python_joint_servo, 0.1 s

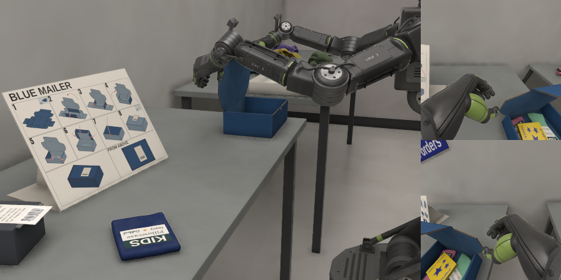R joints 62 41 -39 65 95 -60 20, 649 -223 214, -3 77 -64, 100 5 1, 27, tips 15 26 124, 21 68 125, 4 68 125, -12 68 121, -28 69 110. L joints 62 43 -38 69 90 -60 24, 649 237 220, 2 -74 -67, -100 -1 -2, 26, tips 15 -26 125, 21 -67 125, 4 -67 125, -12 -68 122, -28 -70 109. Torso joints 374. Base. Camera 131 1619 466, 34 -89 -30, -94 -35 -1
right.servo_j([1.086, 0.717, -0.685, 1.140, 1.651, -1.051, 0.347])
right.gripper.move(0.027)
right.move_thumb(0.015, 0.026, 0.124)
right.move_index(0.021, 0.068, 0.125)
right.move_middle(0.004, 0.068, 0.125)
right.move_ring(-0.012, 0.068, 0.121)
right.move_little(-0.028, 0.069, 0.110)
left.servo_j([1.076, 0.746, -0.663, 1.200, 1.568, -1.048, 0.424])
left.gripper.move(0.026)
left.move_thumb(0.015, -0.026, 0.125)
left.move_index(0.021, -0.067, 0.125)
left.move_middle(0.004, -0.067, 0.125)
left.move_ring(-0.012, -0.068, 0.122)
left.move_little(-0.028, -0.070, 0.109)
torso.move(0.374)
base.move(0.000, 0.000, 0.000)

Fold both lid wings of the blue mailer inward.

right.servo_j([1.098, 0.711, -0.696, 1.150, 1.621, -1.033, 0.408])
right.move_little(-0.028, 0.070, 0.110)
left.servo_j([1.066, 0.735, -0.653, 1.179, 1.586, -1.041, 0.413])
